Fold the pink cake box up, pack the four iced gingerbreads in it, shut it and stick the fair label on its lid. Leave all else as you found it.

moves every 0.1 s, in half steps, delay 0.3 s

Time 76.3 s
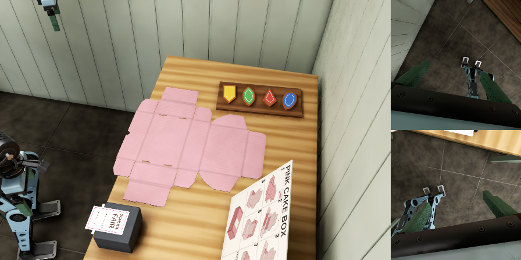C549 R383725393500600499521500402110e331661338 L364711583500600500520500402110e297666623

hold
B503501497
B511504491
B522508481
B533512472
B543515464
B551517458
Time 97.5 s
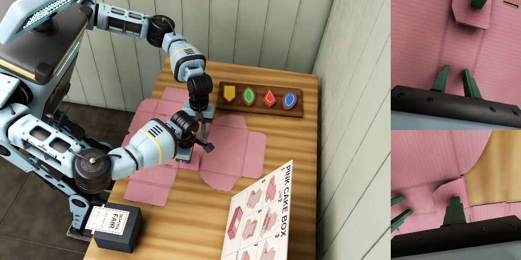C549 R492767451502600508479508403000e432703399 L501769480495597474402501522030e468709563

hold
hold
R502488498
R502470498
R502452500
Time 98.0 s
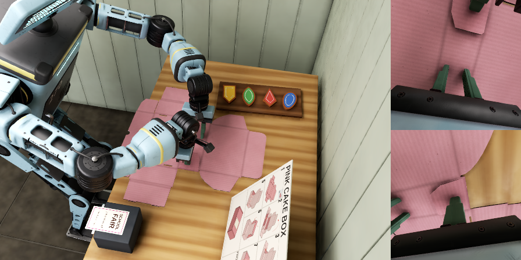C549 R492770451502600505479505402000e433704401 L501769480495597474402501522030e468709563

R502440500e504464494
R502434500
R498436500 L498522504
R472450504500496500500 L498514502
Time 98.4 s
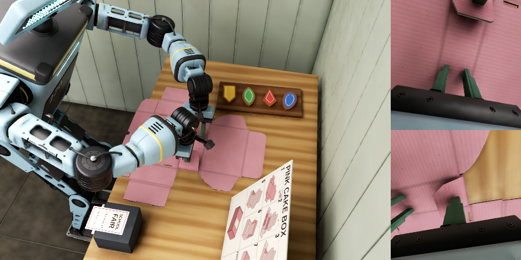C549 R492764451502600505479505402000e433701400 L501769480495597474402501522030e468709563

R444462508498486500500 L496502502
R427482511498466500500 L490490503498500502500
R419498516496444500500e480494469 L486480501
R417510518496434500500e484496477 L480476499494500500500
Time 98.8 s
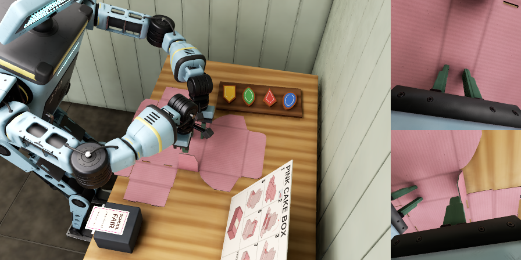C549 R489750451502600505480505402000e432694397 L501769480495597475402500522030e468709563

R423514518496432500500e487500483 L472480500492500501500
R425516520496432500500 L468486502492500503500
R424516524496432500500 L468490502490500503500
R422518534496434502500 L470496500490500503500
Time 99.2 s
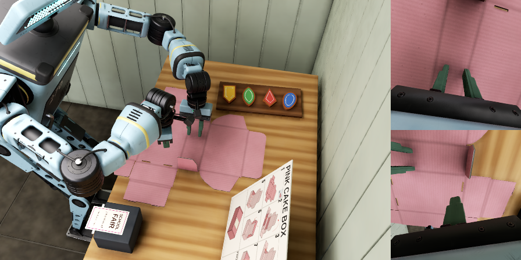C549 R472748454501600502516502401000e428693390 L498765480494596472402500522030e468708566

R421520548496438502500 L472496500492500503500
R420522560498442500500e522510530 L472498500492500503500
R423522564500446500500e527510540 L474500498492500503500e497502516
R425522566500448502500 L478502496
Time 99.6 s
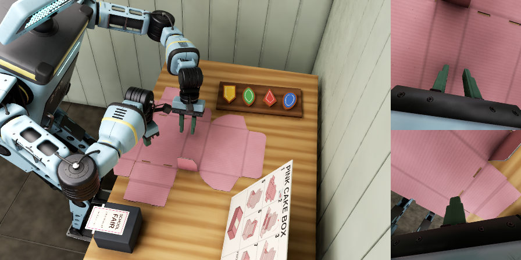C549 R456752460501600500563500422000e426694389 L491762481493594466402500522030e467709572

R429524563500450502500 L481502493496500500500
R442532550500460502500 L485508491496500502500
R458538535500472500500 L489506491
R475540520500482500500 L491504491498500500500
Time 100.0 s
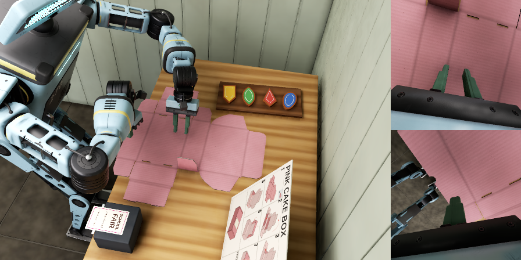C549 R440756472501600499587499451000e432697397 L486762480492592462402500522030e466710576

R491536509 L493506490
R498522502
hold
hold
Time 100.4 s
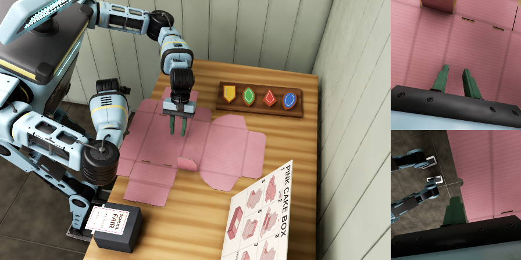C549 R429764482500600499597499478000e435703406 L483763478491591459402500521030e466712576

hold
R498516500 L496520502
R498532498 L494536502
R498534498 L496538506
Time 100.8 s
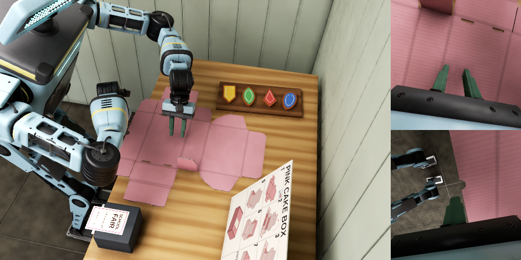C549 R428767482500600499598500478000e435705406 L482764478491591459402500521030e466712575

R500524498500498500500 L501526508
R514514495 L499526510
R529504492500500498500 L497528512
R524496496499500490500e504486500
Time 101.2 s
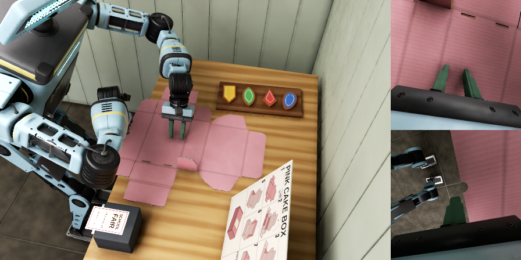C549 R428772482500600499598500478000e434708406 L482768478491590458402500521030e465715576

R512490499497500480500 L495528512
R512486499494500474500
R512482499494502474500
R514476499494502478500
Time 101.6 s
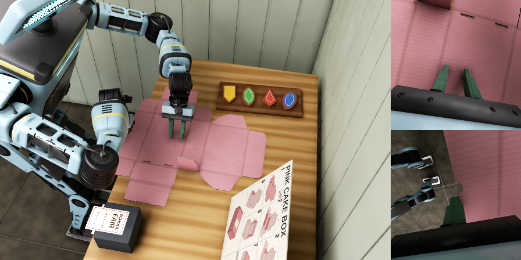C549 R430773481505600499598495479000e434707405 L482768478492590457402501521030e464715577

R516472499495500484500
R518470499
R514472499502500500500
R500484502505500514500 L497528510
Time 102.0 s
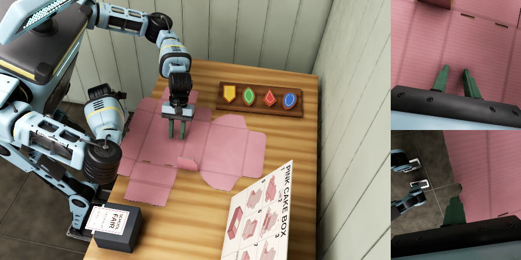C549 R432769480520598495595479479000e436705408 L482768478492590457402501521030e464715577

R482502507506500522500 L501526508
R479524508503500520500
R486540503503500512500
R495536490502500506500
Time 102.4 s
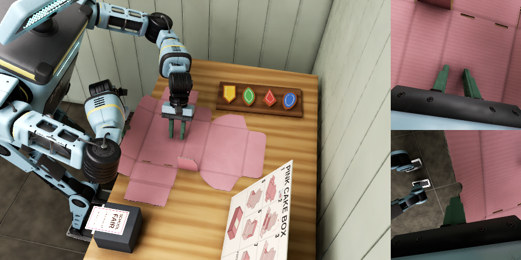C549 R432765481515599496596484479000e436702407 L482768478492590457402501521030e464715577

R503522482500500502500
R513508483497500492500 L497526510
R521500492497500484500 L495528510
R520488497494500478500e511484511
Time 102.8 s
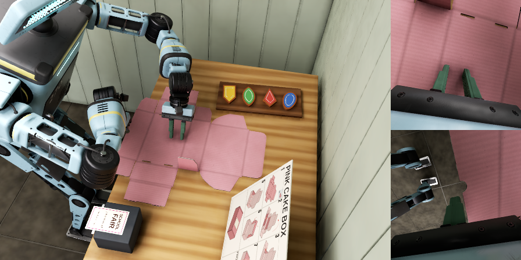C549 R429772480507600498597493478000e434707406 L482768478491590457402501521030e464715577

R518478499494500474500e513480515
R520470497498500474500e509480507
R524462496502498476500
R536454493506496479500
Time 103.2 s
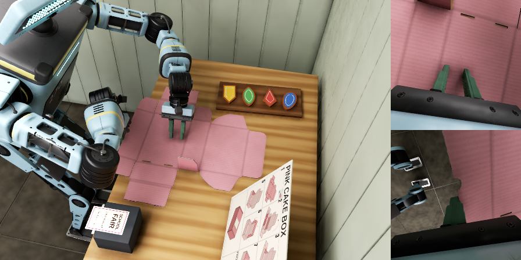C549 R431772478517598496596483479000e434706405 L482768478492590457402501521030e464715577

R549450490513494485500
R559460486519492493500 L497528508
R563476485524492498500 L501526508
R567492483528492504500
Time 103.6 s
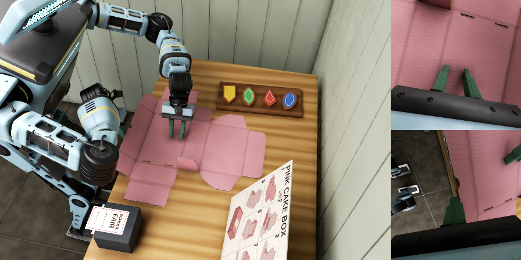C549 R436763477534594499592466480000e435701405 L482768478492590457402501521030e464715577

R565502483529492506500e451494435
R561514483525494510500
R553524486521496512500
R543530487519498511500
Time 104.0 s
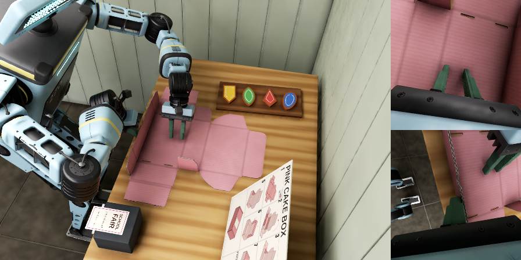C549 R448758475533592520593470480000e427697390 L482768478491590457402501521030e464715577

R533532490513500511500
R523532492507500508500
R521536492500502504500
R519534493
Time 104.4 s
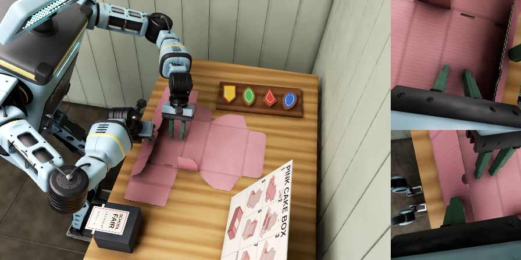C549 R457762473525590535596482479000e420699382 L482768478491590457402501521030e465715577

hold
R516530493498502502500
hold
hold
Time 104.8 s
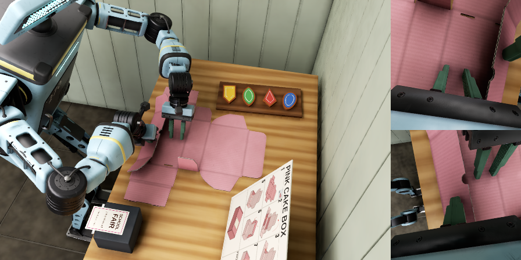C549 R458764473522590538597485480000e419700381 L482768478492590457402501521030e464715576

hold
R496502496488504503500
R476480498480504505500
R444470498473504512500e530458526
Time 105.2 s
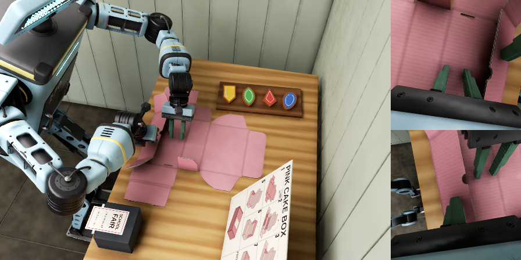C549 R459764472521590538597486480000e419700381 L482768478492590457402501521030e464715576

R419470496465506521500
R412486476466504527500
R414504454470502528500
R435514433480500524500
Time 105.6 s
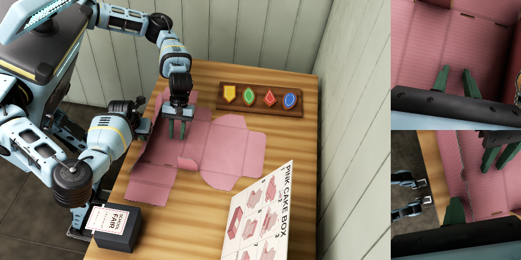C549 R450759472517596523597488479000e423695384 L482768478491590457402501521030e465715577

R458520423489500515500
R472520426493500511500e452496449
R479518435494500506500
R486512453496500504500
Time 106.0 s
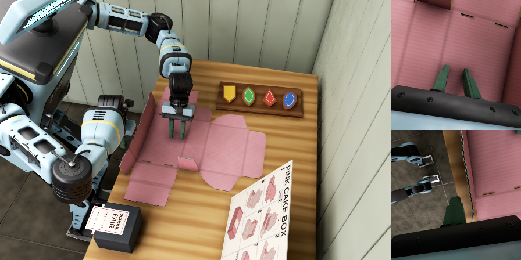C549 R434760461500600505598501479000e424691385 L482768478491590457402500521030e464715577

R489510465496500504500
R495506482
hold
hold
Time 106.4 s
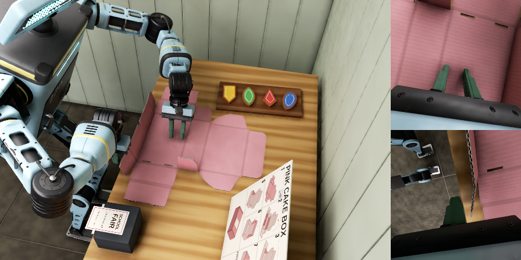C549 R430763448496600501598504478000e414691375 L482768478491590457402501521030e465715577

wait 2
R504502500
hold
R504502500
hold
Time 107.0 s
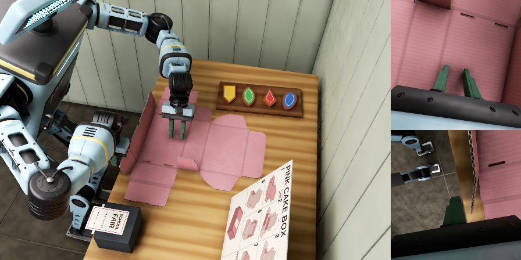C549 R429763447495600501598505478000e412691374 L482768478491590457402501521030e464715577

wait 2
R524498498497500492500
R546494495497500482514
R548492492494500476500
R542492493494500476528
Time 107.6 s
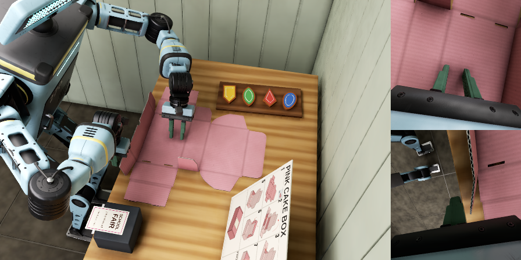C549 R430763447495600501598505478000e412691374 L482768478491590457402501521030e464715577

R538492501494500476500
R533494512496500478527
R528496526497500484500e528498524
R523498538497500490511e539500533
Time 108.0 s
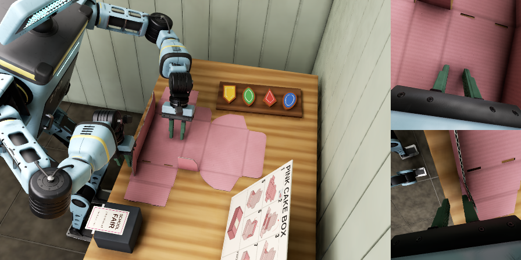C549 R438762445511599497597489479028e413690375 L482768478491590457402501521030e464715577

R520500551e545504543
R516502555500498498484e546506549
R512502555e542506547
R508504548500500500469e535506543
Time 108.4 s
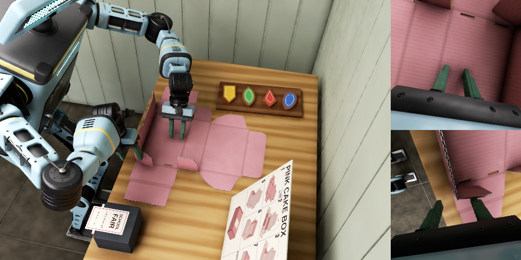C549 R444761450523597494595476479058e419690380 L482768478491590457402501521030e464715576

R505504538
R502502528500500502472
R499502516
hold
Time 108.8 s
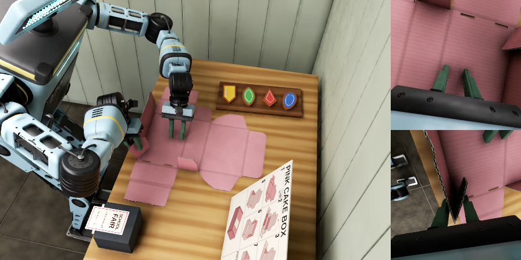C549 R446761461524597494595475479028e428691390 L482768478491590457402501521030e465715577

hold
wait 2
R498502504502498500513
R498494502
R498484494500498502513
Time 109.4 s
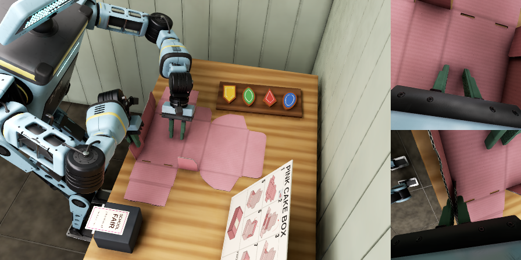C549 R446761465524597494594475479009e430692393 L482768478491590458402500521030e465715577

R493464484500500504500
R490448477503502508540
R491444465505508518540
R497452454508520525531
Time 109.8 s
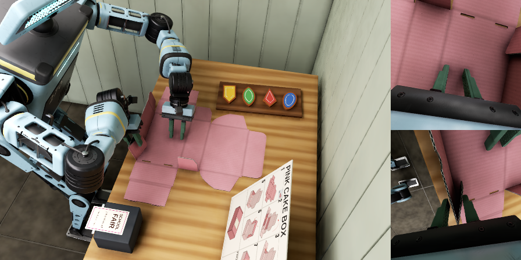C549 R446759465524597494595475479030e430691392 L482768478491590457402501521030e465715577

R510474441511544519500
R525498432511566511500e450500452
R531512430509576507500e453504457
R533512429508580505500
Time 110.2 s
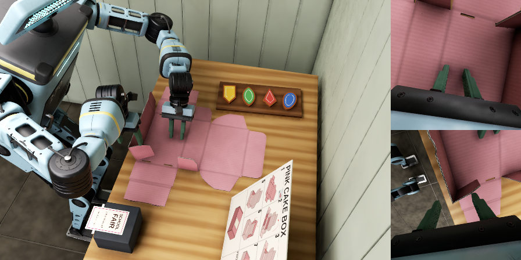C549 R444748457512599497595487472073e423685384 L482768478491590457402501521030e465715577

R531514430508580505500
R531514430508580505500
R533514429506578506500
R533514431506576506500e466504478
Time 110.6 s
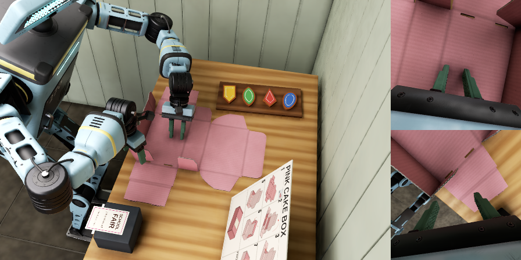C549 R449749443505600500567497425075e413686374 L482768478491590457402501521030e464715577

R531520436506574504500e471504482
R528530442506566504500e475510486
R517546463504540502500
R509556483502516500500
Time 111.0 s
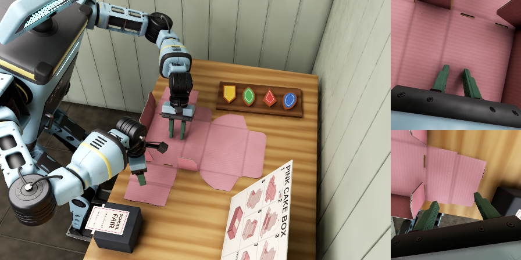C549 R456752427502600504512503401075e404688368 L482768478491590458402500521030e464715577

R504552496500504500500
R504536500
R502518502
hold
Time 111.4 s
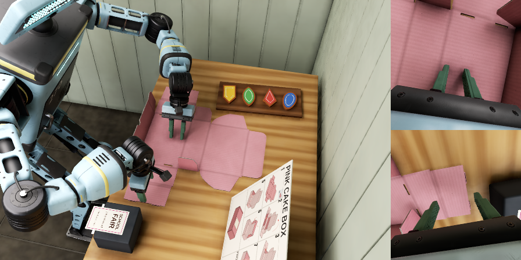C549 R459761419502600506479507402075e401692367 L482768478491590458402500521030e464715577

R502502500
hold
R502504500
R502516502
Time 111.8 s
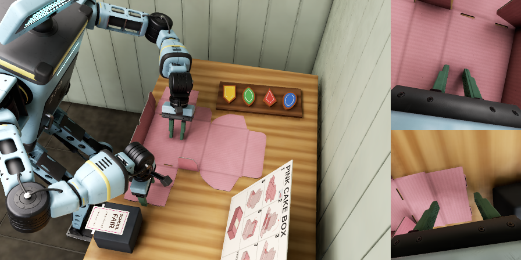C549 R460765418502600506479507402075e401694367 L482768478491590458402501521030e464715577

R502526504
R502528504
R504520506500502500500
R505512516 L500526504
R508506523 L500526500
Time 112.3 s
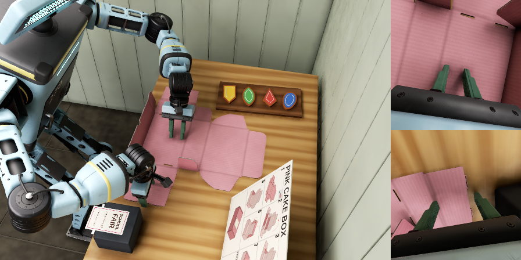C549 R459768419502600506479507402075e402695368 L482768478491590458402501521030e464715577

R506504524
R505502516
R505496512508498497500
R503490512514498497500
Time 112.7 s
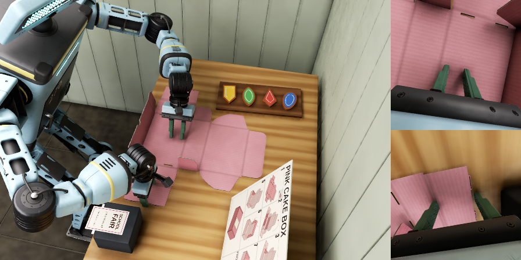C549 R460771421502600505478505403076e404696369 L482768478491590458402500521030e465715576

R505480510520500495500e477490486
R505472510528500494500
R505464514536498493500
R505460518537498491500
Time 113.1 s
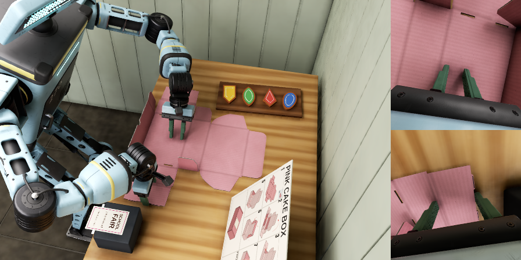C549 R460770422502600507478507403077e403696369 L482768478491591459402500521030e465715576

R508458527537500491500
R511462537537498491500
R514476551531498492507
R504504498498500500500 L504502500
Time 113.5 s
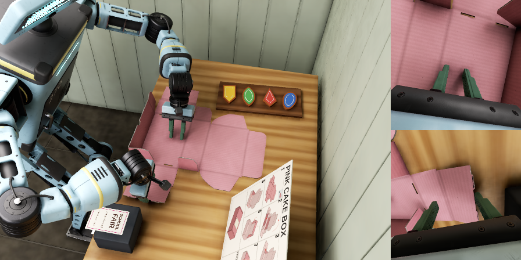C549 R460763422507596528479529407077e395695364 L482768478491591459402500521030e465715576

R499516484
hold
hold
hold
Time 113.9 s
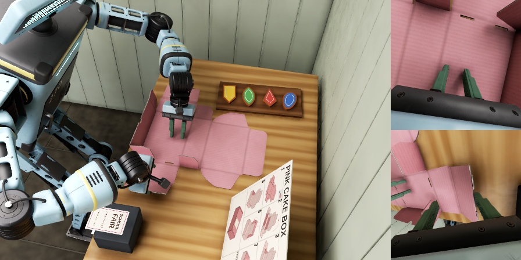C549 R461757426510591541480542411076e392695363 L482768479491591459402500521030e465714576

hold
R500508494490500503500 L500506502
R497516490478500506500 L502510506498500500500
R495522488471500508500 L503514508
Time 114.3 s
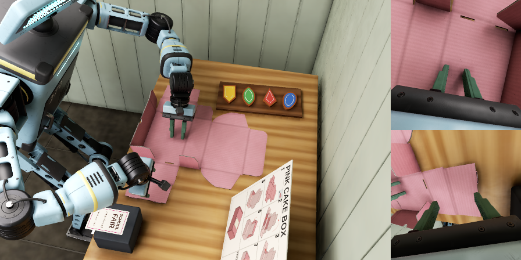C549 R461758424509592537480538410075e392695363 L482768479491591459402500521030e465714576

R497528488467500509500 L505518510
R499538492469500508500 L505522512
R502542500476500506500e536504519 L505524514
R500538502488500503500 L505526514
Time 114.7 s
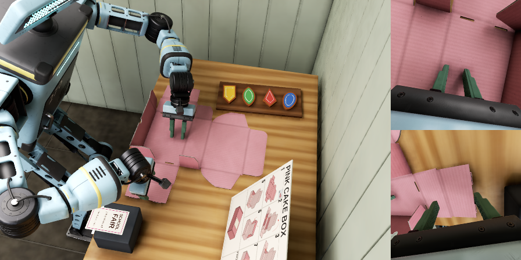C549 R461761422506596527479528406075e396695365 L482768479491590458402500521030e464715577

R502528504496500500500 L507528516504500500500
R505516514 L507528514
R508506521 L505528512
R508504521
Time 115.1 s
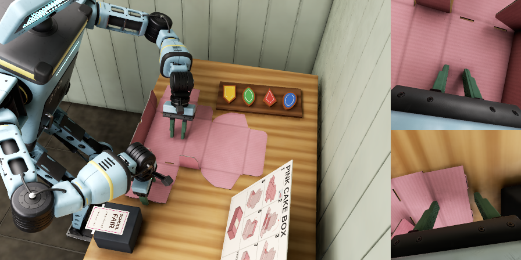C549 R460769421502600507478508403075e403696368 L482768479491589456402501522030e464715577

R505500516
R505494508506500500500 L505528512506500500500
R504486506512500497500
R504478504516500497500 L505528510
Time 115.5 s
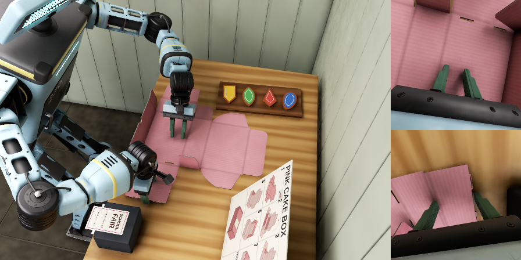C549 R460771424501600506478506403076e405697370 L483768479491589456402501522030e464715578

R504470504520500497500
R504460506524500494500
R505452508529500492500
R505446510531500492500
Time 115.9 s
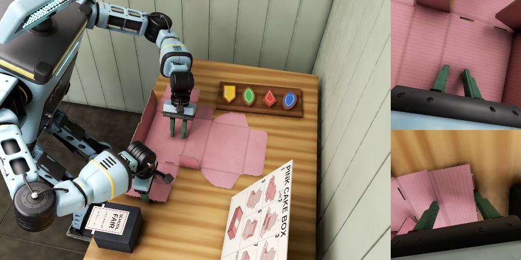C549 R461769424502599510478511403076e403696369 L483768479491589456402501522030e464715578

R505444512532500494500
R507444516528498494500e475486488
R509448519524500494500
R510448525520500497500
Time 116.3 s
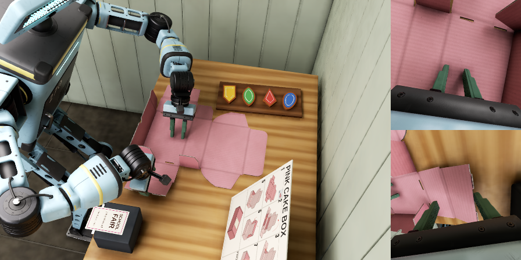C549 R461758426508595532479533408075e395695364 L483768479491589456402500522030e464715578

R510460529514500497500
R511494537508500499500
R514526547
R516534553500500500500 L505528512
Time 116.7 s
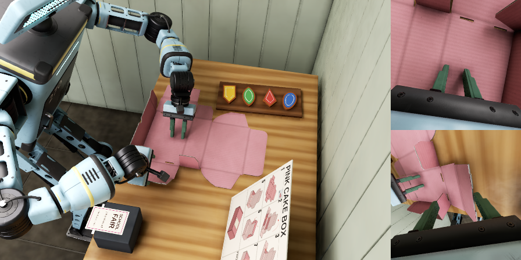C549 R462746430511587549481550415075e391693363 L483768479491589456402500522030e464715578

R516520557496500500500
R516496559e548496525 L505528514
R516478559496500502500e548484525
R517476561494500502500
